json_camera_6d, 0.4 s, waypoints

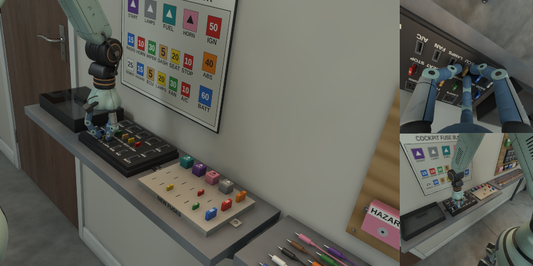R -281 3 1071, -11 89 44, -70 -38 61, 18, tips 0 -18 146, 13 9 145, -13 9 146. Base. Camera 552, 11 -89 -44
{"arm": {"position": [-0.281, 0.003, 1.071], "rotation": [-0.708, 0.241, -0.664, -0.698, -0.380, 0.607], "gripper": 0.018, "thumb": [0.000, -0.018, 0.146], "index": [0.013, 0.009, 0.145], "middle": [-0.013, 0.009, 0.146]}, "base": [0.000, 0.000, 0.000]}

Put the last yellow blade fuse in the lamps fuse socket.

{"arm": {"position": [-0.279, -0.014, 1.063], "rotation": [-0.708, 0.241, -0.663, -0.698, -0.380, 0.607], "gripper": 0.022, "thumb": [0.000, -0.019, 0.146], "index": [0.016, 0.010, 0.146], "middle": [-0.016, 0.009, 0.146]}, "base": [0.000, 0.000, 0.000]}
